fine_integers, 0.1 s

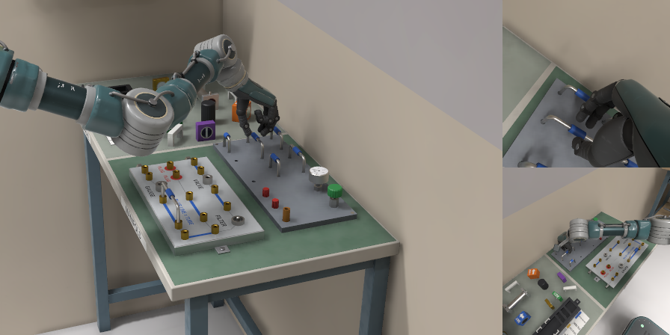R 702 17 52, -1 0 -100, 100 -2 -1, 19, tips 15 30 124, 24 64 125, 6 64 125, -10 41 66, -21 39 60. Base. Camera 9 -1581 840, 35 82 -45, 92 -38 2
70152,1670,5215,-22371,-21965,168,1872,1530,3015,12388,2417,6394,12522,581,6381,12515,-981,4058,6568,-2140,3880,5976,0,0,0

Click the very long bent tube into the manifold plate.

70137,1681,4174,-22376,-21962,144,1153,1529,3241,12399,2417,5958,12521,581,5960,12516,-987,4048,6530,-2101,3928,5946,-6,3,4
